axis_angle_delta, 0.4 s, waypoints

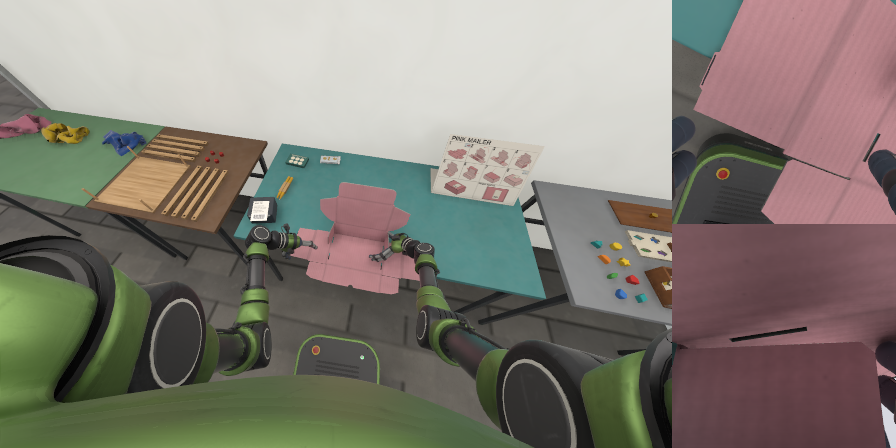R 581 -108 822, 8 79 -61, -99 13 4, 108, tips 0 -63 145, 12 63 146, -12 62 147. L 490 214 864, 18 -22 -96, 30 -91 27, 108, tips 0 62 147, 12 -62 148, -12 -62 148. Base. Camera 99 9 1748, 53 7 -85, 14 -99 0

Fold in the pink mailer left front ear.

right position: -0.4 0.2 -0.9; rotation: -0.33 -0.94 -0.10 2.4; gripper: 9.3; thumb: 0.0 0.0 0.0; index: 0.0 -0.9 0.2; middle: 0.0 0.0 0.0
left position: -5.5 3.9 -6.4; rotation: -0.92 -0.26 0.31 16.6; gripper: 10.4; thumb: 0.0 -0.2 -0.1; index: 0.0 0.2 -0.1; middle: 0.0 0.1 -0.1
base: 0.0 0.0 0.0
